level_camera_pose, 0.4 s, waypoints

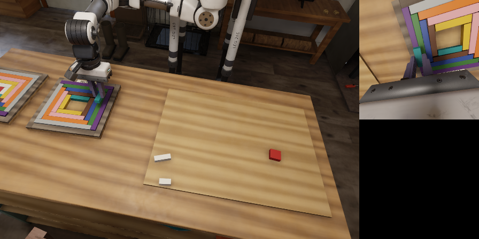R -255 560 537, 0 100 -8, -99 2 14, 16. Base. Camera 641, 5 79 61, 100 -6 0
R436640384500600492401502514016 B500500500

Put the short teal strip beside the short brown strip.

R420645381499599490401500512009
